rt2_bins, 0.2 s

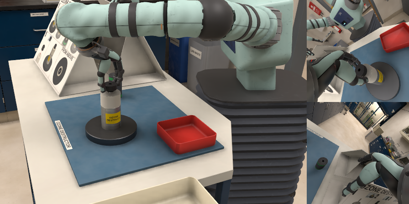R 469 31 1113, 0 0 -100, 100 0 0, 81, tips 13 -10 103, 18 89 104, 3 90 105. L 507 361 1008, 0 -1 -100, 58 81 -1, 41, tips 13 -12 104, 18 -66 105, 3 -66 105. Base. Camera 456 1151 1341, -7 -90 -43, -100 6 3

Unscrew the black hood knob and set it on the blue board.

0 128 128 128 128 128 128 0 128 128 128 128 128 128 128 128 128 127 128 128 128 127 46 124 128 128 128 128 128 128 128 128 128 128 128 128
